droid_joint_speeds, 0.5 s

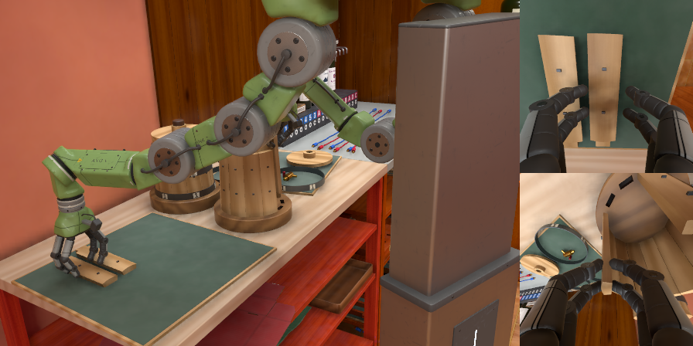R joints -18 -8 54 83 34 -126 -33, 569 -89 226, 48 -4 -88, 1 100 -4, 5, tips 18 -10 145, 18 12 146, -18 11 146, -18 -11 146. L joints 34 37 17 34 34 -107 -70, 548 509 38, -1 0 -100, -34 94 0, 52, tips 19 34 146, 18 -34 146, -18 -33 146, -18 34 146. Torso joints 820. Base. Camera -606 755 643, 78 -53 -34, -57 -82 -5

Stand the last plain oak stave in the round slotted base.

[0.00, -0.01, -0.11, 0.01, -0.10, 0.18, -0.09, 1.00, 0.000, 0.000, 0.000, 0.000, 0.000, 0.000, 0.000, 0.000, 0.000, 0.000, 0.000, 0.000, 0.00, 0.07, -0.09, -0.06, -0.06, 0.12, -0.05, 0.58, 0.000, 0.000, 0.000, 0.000, 0.000, 0.000, 0.000, -0.003, 0.000, 0.000, 0.000, 0.000, 0.000, 0.000, 0.000, 0.000]
